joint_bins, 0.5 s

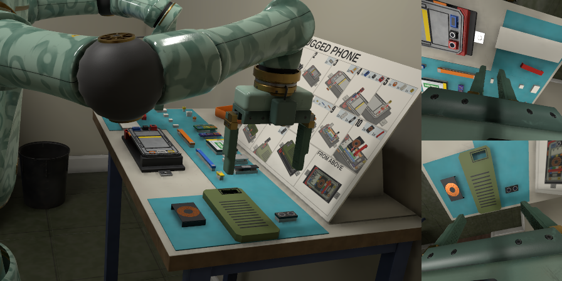R joints 112 66 -87 98 -128 122 -99, 529 -386 111, 1 0 -100, 100 1 1, 110. L joints 111 32 -93 111 128 -107 114, 482 105 67, 0 -1 -100, -2 100 -1, 24. Torso joints 182. Base. Camera 167 -1055 403, 35 88 -33, 94 -34 10

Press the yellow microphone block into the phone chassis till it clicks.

128 128 128 128 128 128 128 255 115 157 137 84 123 118 61 56 128 128 128 128
